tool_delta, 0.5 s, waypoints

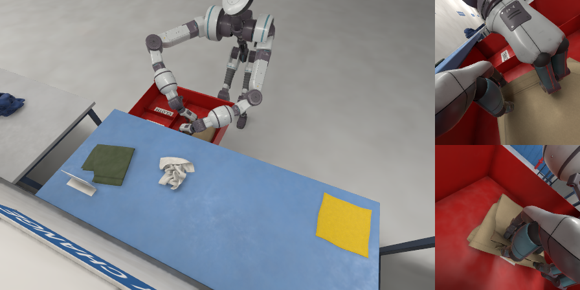R -237 1360 1091, -11 99 4, 93 12 -34, 23, tips 22 36 154, 30 79 155, 6 79 154. L -268 1360 977, -11 99 4, 94 12 -33, 25, tips 21 -36 153, 30 -80 154, 6 -81 154. Base. Camera 2011, -1 84 54, 100 2 0

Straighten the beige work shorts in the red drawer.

R499494500501500500511t500496500i500505500m500505500 L501493500500500500511t500505500i500495500m500496500 B500500500
